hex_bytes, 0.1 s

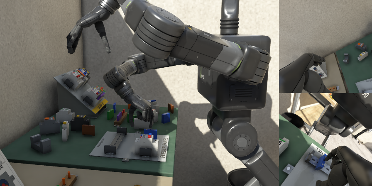R 12 383 1051, 1 100 0, 99 -1 -16, 40, tips 15 9 124, 15 84 126, 6 43 73, -10 41 63, -21 39 57. L -160 70 898, 0 100 0, 100 0 5, 96, tips 15 12 123, 21 -106 124, 4 -106 125, -13 -107 122, -28 -104 102. Base. Camera 458, 0 23 97, 100 -1 0

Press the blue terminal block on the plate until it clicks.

80D7F88318008008009648008008008008008008008008008008008007FD801819800800800800800800000800800800800800800800800800800800800800800800800800800
